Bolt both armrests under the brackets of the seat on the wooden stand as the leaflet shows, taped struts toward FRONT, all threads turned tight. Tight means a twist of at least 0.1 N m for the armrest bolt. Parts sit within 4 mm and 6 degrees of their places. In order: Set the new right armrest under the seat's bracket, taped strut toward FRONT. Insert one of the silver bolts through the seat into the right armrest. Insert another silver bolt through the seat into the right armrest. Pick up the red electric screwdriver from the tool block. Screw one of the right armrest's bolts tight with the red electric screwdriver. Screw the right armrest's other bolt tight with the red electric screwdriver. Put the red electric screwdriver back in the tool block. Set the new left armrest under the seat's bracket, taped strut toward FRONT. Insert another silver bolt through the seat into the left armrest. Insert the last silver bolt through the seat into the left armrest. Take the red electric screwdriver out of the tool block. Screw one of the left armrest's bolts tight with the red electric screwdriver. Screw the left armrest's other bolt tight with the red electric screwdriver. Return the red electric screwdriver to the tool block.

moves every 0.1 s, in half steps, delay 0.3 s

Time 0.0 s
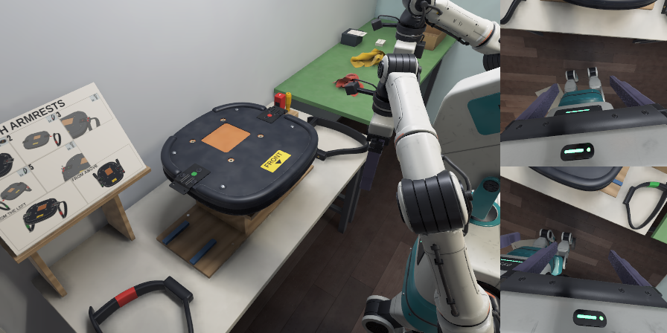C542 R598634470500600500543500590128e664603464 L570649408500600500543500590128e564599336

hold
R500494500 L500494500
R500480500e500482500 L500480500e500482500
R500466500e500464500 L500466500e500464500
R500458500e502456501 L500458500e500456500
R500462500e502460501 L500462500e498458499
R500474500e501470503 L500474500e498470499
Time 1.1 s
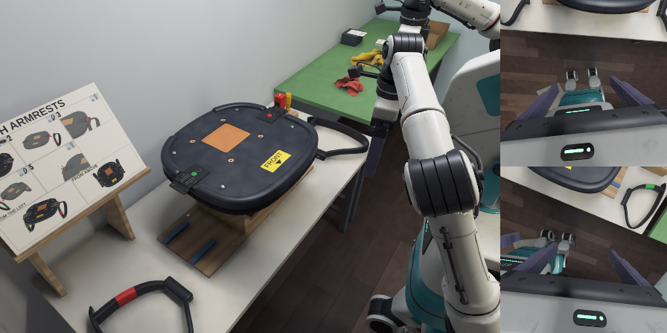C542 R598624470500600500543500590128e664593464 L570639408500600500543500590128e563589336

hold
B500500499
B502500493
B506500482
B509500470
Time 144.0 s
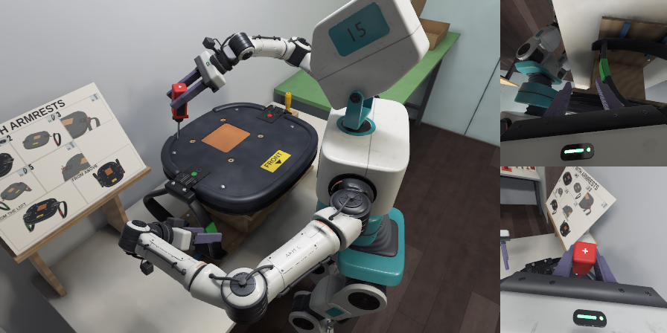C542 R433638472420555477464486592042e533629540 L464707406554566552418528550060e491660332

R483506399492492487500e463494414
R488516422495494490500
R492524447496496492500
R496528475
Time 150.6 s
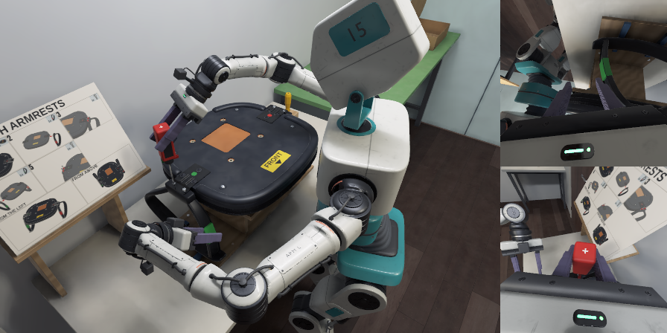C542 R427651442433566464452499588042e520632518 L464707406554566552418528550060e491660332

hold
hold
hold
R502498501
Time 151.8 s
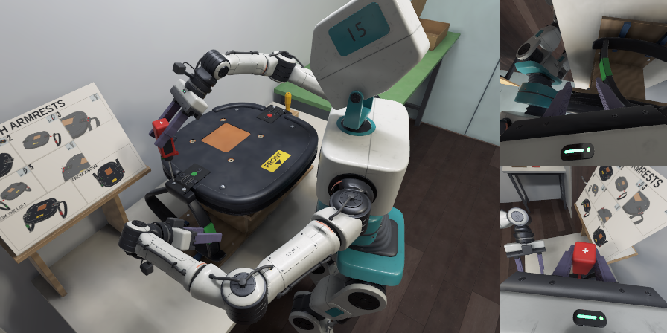C542 R429646440433566465453500588042e520629517 L464707406554566552418528550060e491660332

R528500480499504497500
R519500487
R513500492
hold
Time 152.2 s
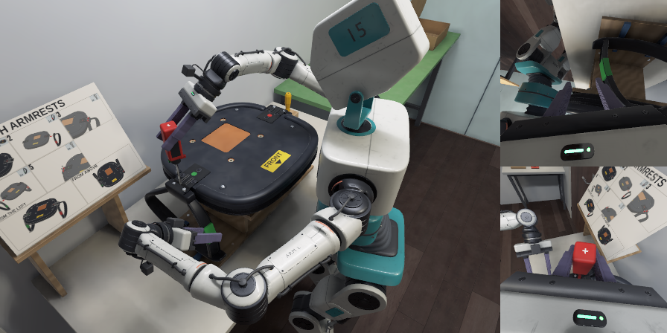C542 R435646436433566466456500590042e521626517 L464707406554566552418528550060e491660332

R502498501
hold
hold
R498502499
R498506499
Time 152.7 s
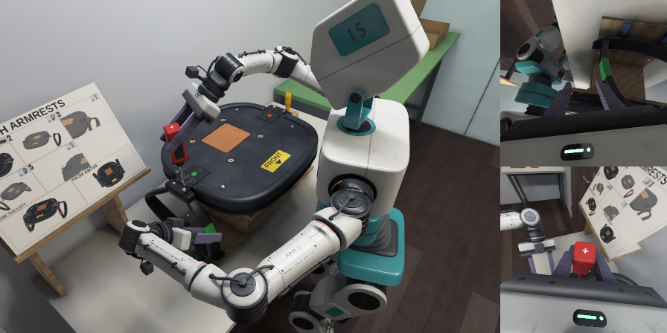C542 R437646434433566466456500590042e522626516 L464707406554566552418528550060e491660332

R499510497
R499512497
R500514500
R500514500
R502514501
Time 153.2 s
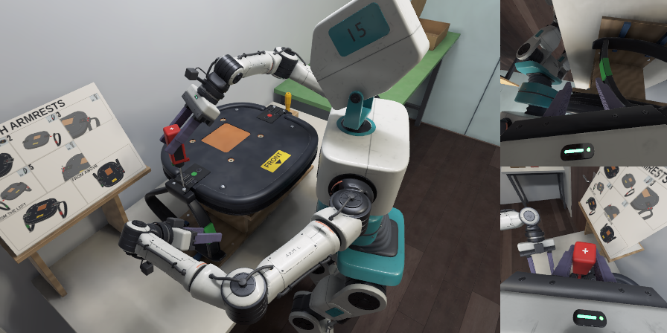C542 R436648434433566466456501590042e521627516 L464707406554566552418528550060e491660332

R500516500
R498518499
hold
R498520499
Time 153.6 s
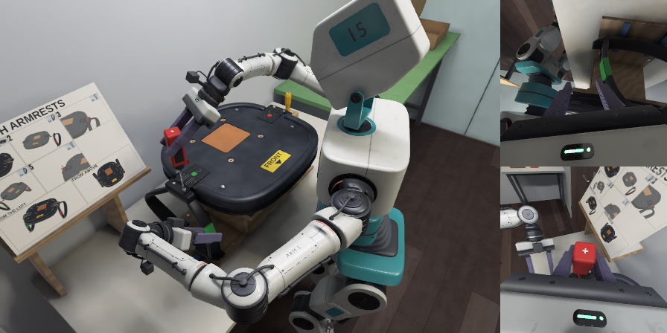C542 R436649434432565466456500590042e521628517 L464707406554566552418528550060e491660332

hold
hold
R498520499
hold
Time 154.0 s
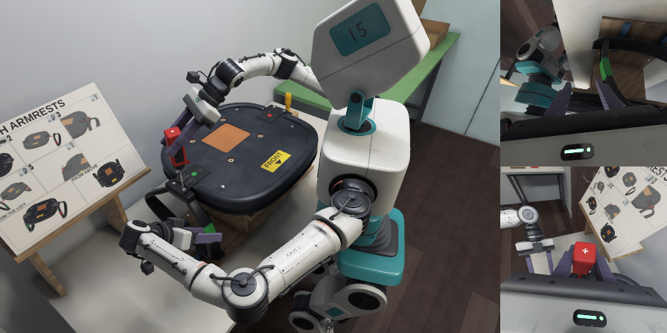C542 R436649434432565466456500590042e521628517 L464707406554566552418528550060e491660332

R498520499
hold
R498520499
hold
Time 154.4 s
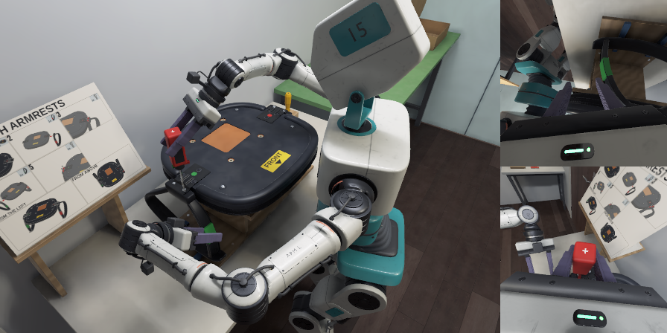C542 R436649434432565466456500590042e521628517 L464707406554566552418528550060e491660332

R498522499
hold
hold
hold
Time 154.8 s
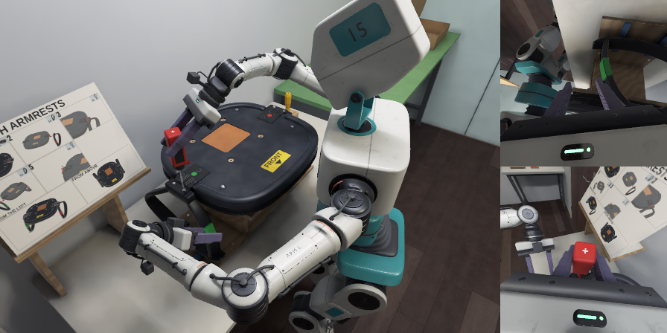C542 R436650434432565466456500590042e521628518 L464707406554566552418528550060e491660332

hold
R498522499
hold
hold
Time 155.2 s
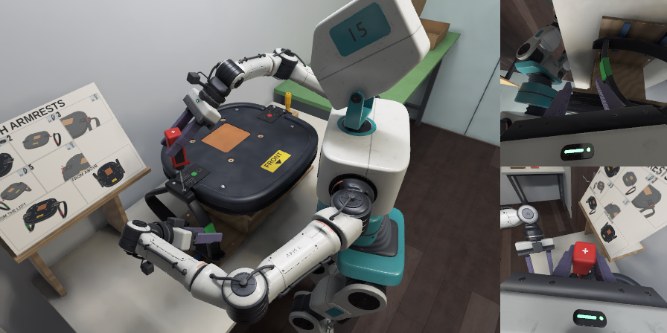C542 R436650434432565466456500590042e521628518 L464707406554566552418528550060e491660332

hold
R498522499
hold
hold
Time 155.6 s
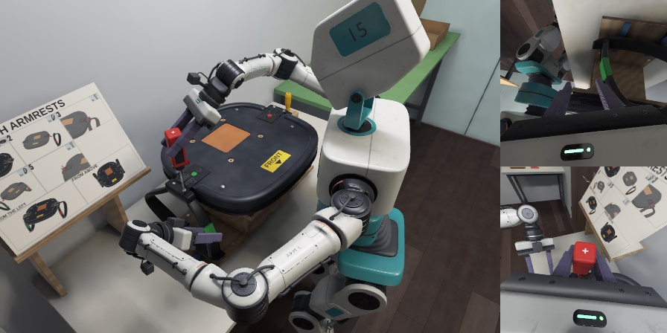C542 R436650434432565466456500590042e521628518 L464707406554566552418528550060e491660332

hold
hold
hold
hold
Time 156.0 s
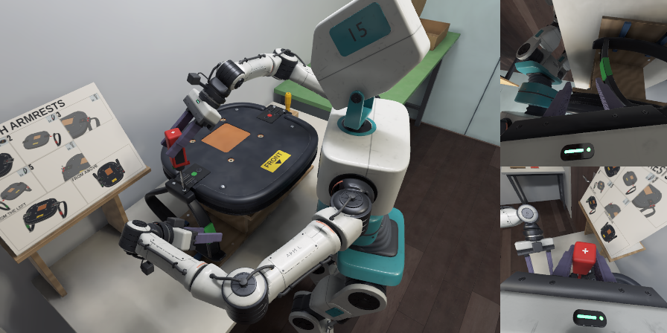C542 R436650434432565466456500590042e521628518 L464707406554566552418528550060e491660332

hold
hold
hold
hold
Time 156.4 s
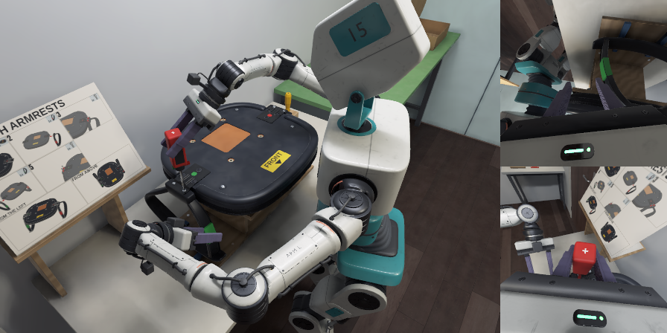C542 R436651434432565466456500590042e521628518 L464707406554566552418528550060e491660332

hold
hold
hold
hold
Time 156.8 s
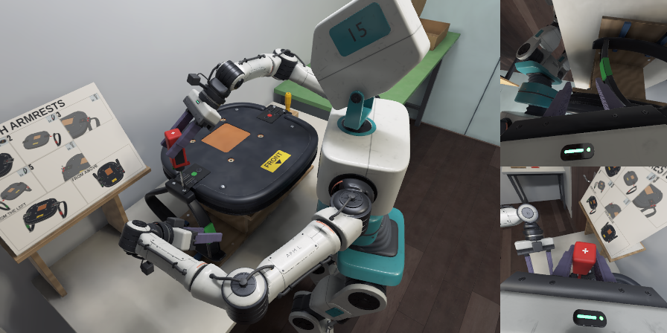C542 R436651434432565466455500589042e521628518 L464707406554566552418528550060e491660332

hold
hold
hold
hold
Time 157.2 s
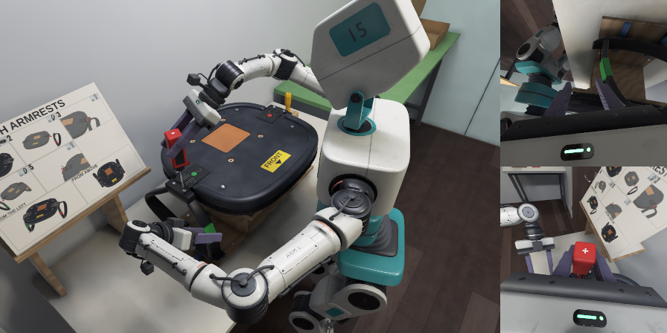C542 R436651434432565465454499589042e521629518 L464707406554566552418528550060e491660332

hold
hold
R497510501499502497500
R498506499499496497500
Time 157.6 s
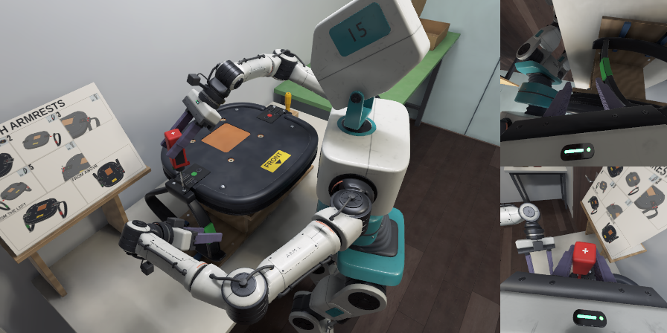C542 R436651434433565465453499588042e521629518 L464707406554566552418528550060e491660332

R498502499
R500498500
R501492498
R501488498
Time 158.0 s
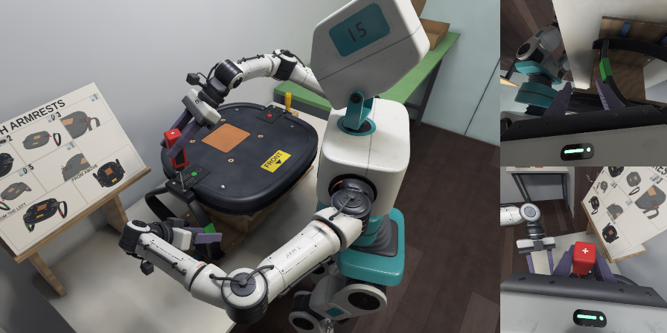C542 R436651434434565463452500588042e521629518 L464707406554566552418528550060e491660332

R502488501500500500500
R502494501
hold
hold
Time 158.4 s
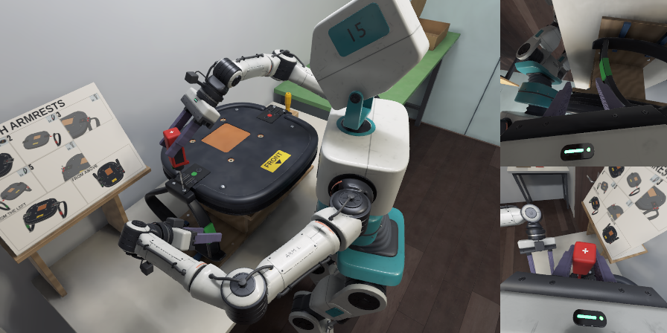C542 R436649434434566464452500588042e521629518 L464707406554566552418528550060e491660332

R502488501
R504478506e507480498
R516470528503504499500e516476516
R527466558503510499500e523478537
R537462578503512499500e531478553
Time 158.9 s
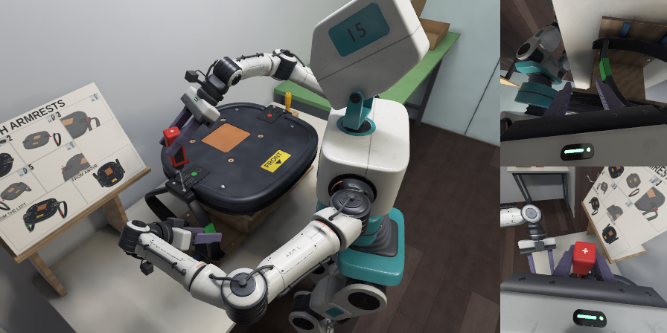C542 R436648434434566463452500588042e521627517 L464707406554566552418528550060e491660332

R544462589505514497500e538478557
R545462591505514497500e540478556
R545464591505514497500e543482554
R547464594503514497500e544484551
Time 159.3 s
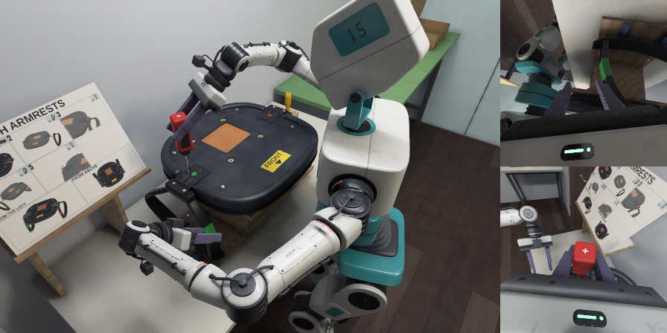C542 R442641444432566468457499590042e526623525 L464707406554566552418528550060e491660332

R547466594503516497500e547486547
R546470596505516497500e548488546
R546478596506516496500e546494545
R544490597504518495500e548500546
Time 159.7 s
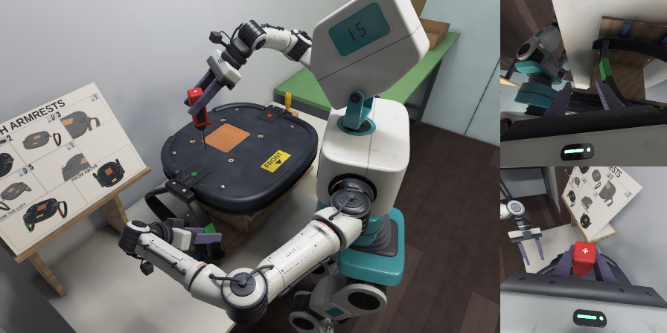C542 R453633467430569479468497595042e538619539 L464707406554566552418528550060e491660332

R544500597503520497500e550506546
R545508599503522497500e552510547
R547514600503524497500
R544518601504524495500
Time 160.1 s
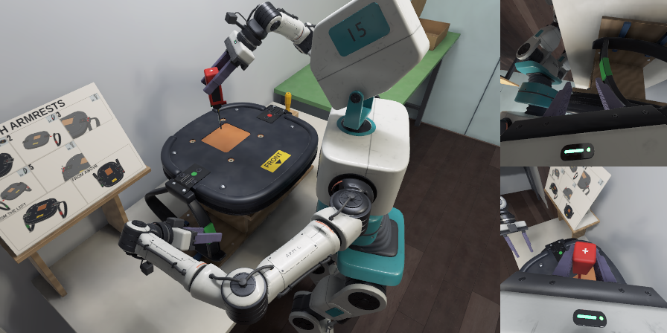C542 R463629488430571490481495598042e549619550 L464707406554566552418528550060e491660332

R544516601504522495500
R545516599503522497500
R547518600503524497500e556522534
R547518598501524496500e558520530
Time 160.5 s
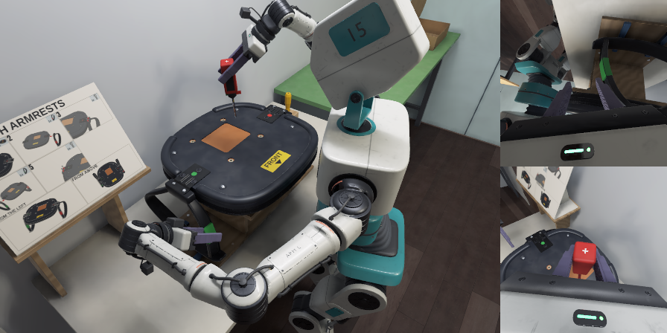C542 R473632510431572504498492600042e561623559 L464707406554566552418528550060e491660332

R545514597501522496500e554524527
R545516599504522495500e551528523
R545518599504522495500e550530521
R547518598503522497500e549532518
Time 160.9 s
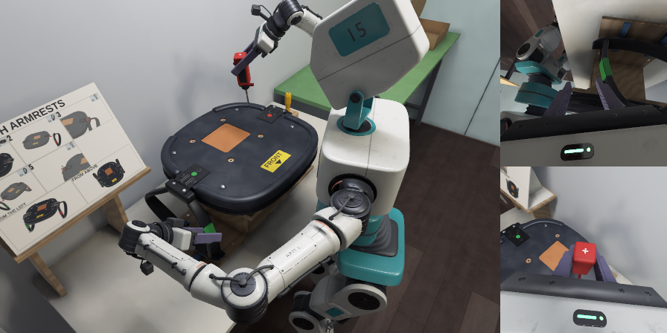C542 R484636531434573516515491599042e573629566 L464707406554566552418528550060e491660332

R546520596503522497500e549532517
R544528590503520499500e551534513
R539536585500518500500
R537550580499514502500
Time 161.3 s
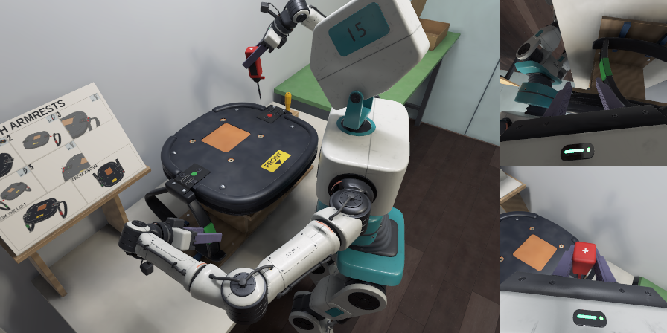C542 R494641553439574529530488595042e585636570 L464707406554566552418528550060e491660332

R533558577499512504500
R533566572498510506500
R530570569498508506500
R530572567498508506500
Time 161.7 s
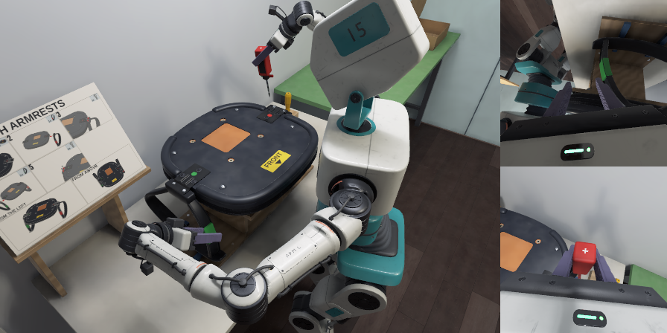C542 R503650572443574536542489590042e598647572 L464707406554566552418528550060e491660332

R530572567498508506500
R530572567497508508500
R530570567497508508500
R530572567498508506500e551530475
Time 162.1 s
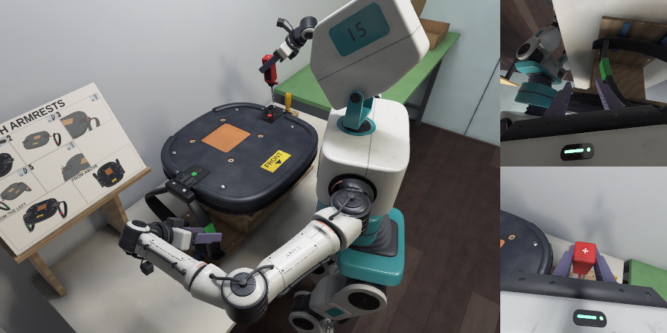C542 R510666587442571539548492587042e615658569 L464707406554566552418528550060e491660332

R528572566498508506500e544528477
R526566566498508506500e534520480
R526562559496506505500
R520542542499506504500
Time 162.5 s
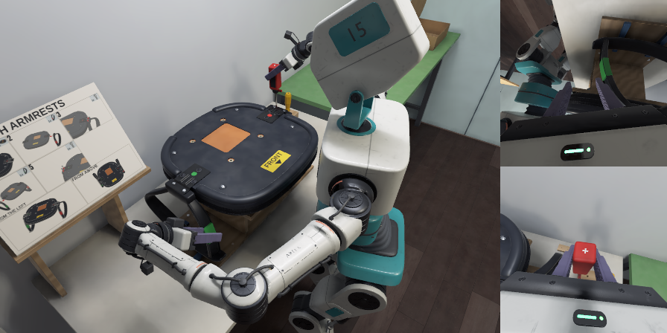C542 R516682602440569541553496584042e627664563 L464707406554566552418528550060e491660332

R513526525499504502500
R505510510
hold
hold
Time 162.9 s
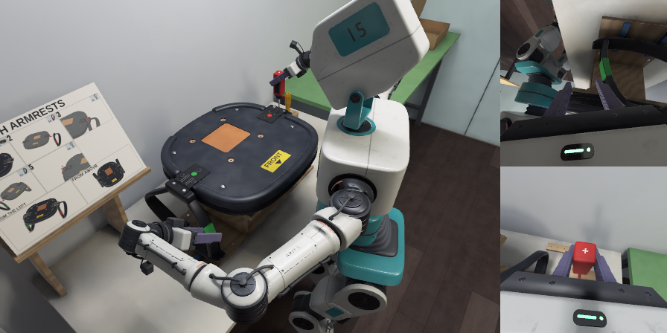C542 R521694613439567543557499582042e632666560 L464707406554566552418528550060e491660332

hold
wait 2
R503526499501500503500
R506554500
R508556501
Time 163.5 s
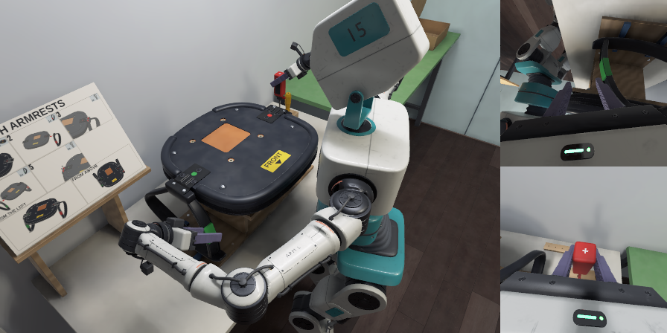C542 R522695614440567543557500582042e632666560 L464707406554566552418528550060e491660332

R504542499499500502500
R503536499e503506497
R501536498e501508498
R500538500e500502500
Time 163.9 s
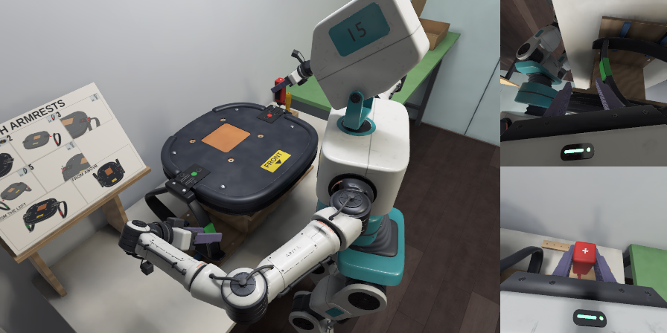C542 R522704614438566543557500582042e634666558 L464707406554566552418528550060e491660332

R500542500
R503544499
R501538498
R501528498
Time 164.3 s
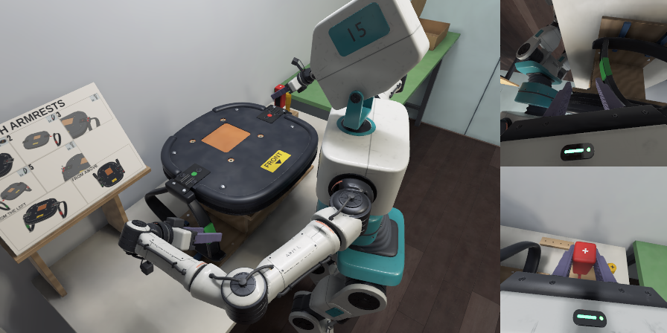C542 R523713614438565543558500582042e634667558 L464707406554566552418528550060e491660332

R501516498
R502506501
hold
hold
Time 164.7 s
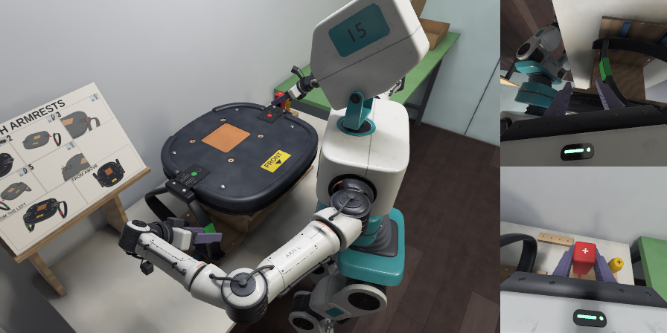C542 R523722614438566543558500582042e634667558 L464707406554566552418528550060e491660332

R501498498
R501500498501500498526
hold
hold
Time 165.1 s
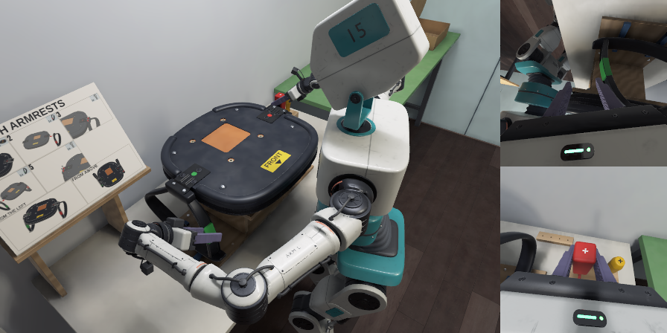C542 R523722614438566543558501582042e634667558 L464707406554566552418528550060e491660332

R500498500500500500500
hold
hold
R503500499
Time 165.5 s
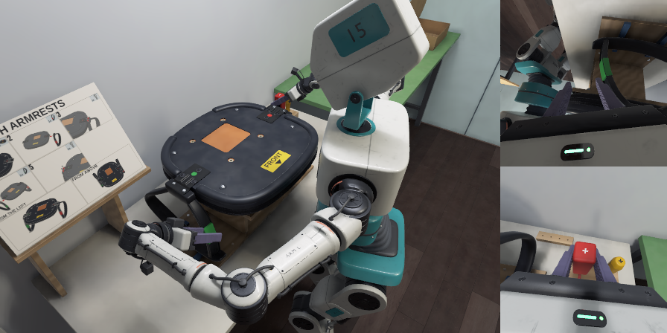C542 R523722614438566543558500582063e634666559 L464707406554566552418528550060e491660332

R503490499e506506496
R503474497e506510494
R508450496
R511430493
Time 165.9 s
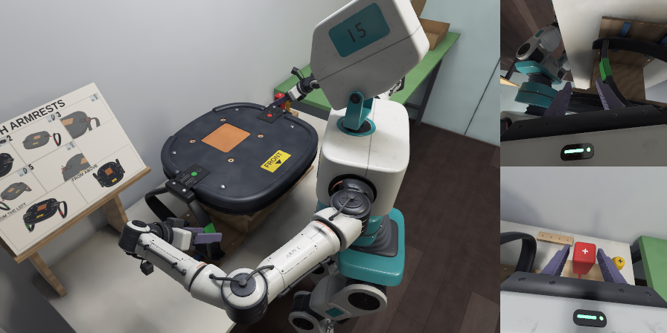C542 R523722614438566543558500582068e634667558 L464707406554566552418528550060e491660332

R511420491
R511414493
R508414496e495502503
R503416499e489502509
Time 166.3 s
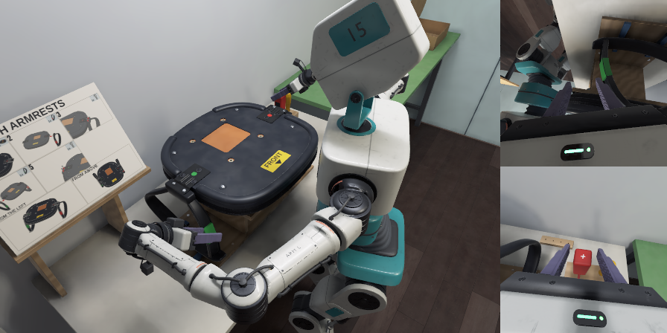C542 R525707613438566543557500582068e637667556 L464707406554566552418528550060e491660332

R500432500e486498510
R500454500e489498509
R497474501
hold
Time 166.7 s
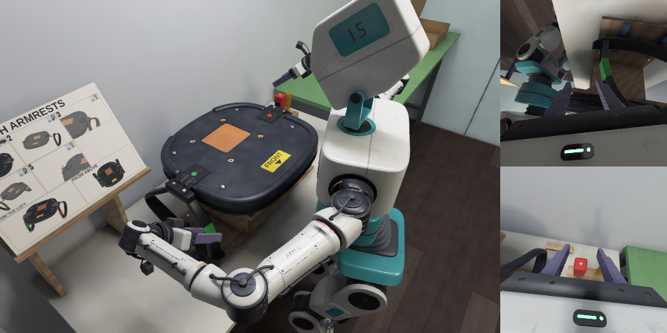C542 R526690612438566543557500582068e635667557 L464707406554566552418528550060e491660332

R500500500
hold
hold
hold
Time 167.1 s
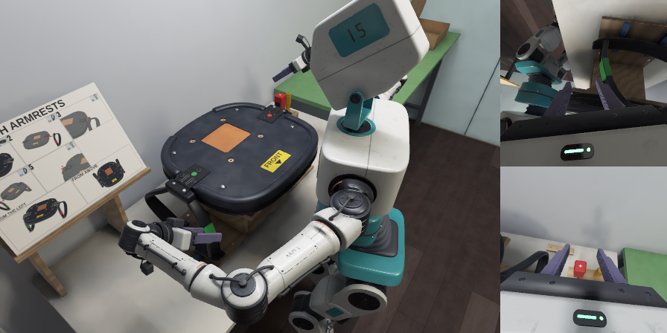C542 R526687612438566543558500582068e634667558 L464707406554566552418528550060e491660332

hold
hold
hold
hold
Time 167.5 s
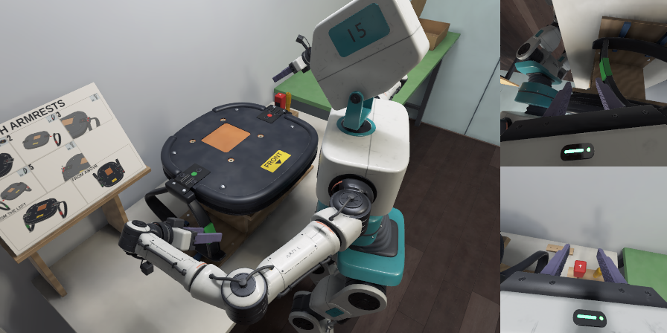C542 R526687612438566543558500582068e634667558 L464707406554566552418528550060e491660332

hold
hold
hold
hold
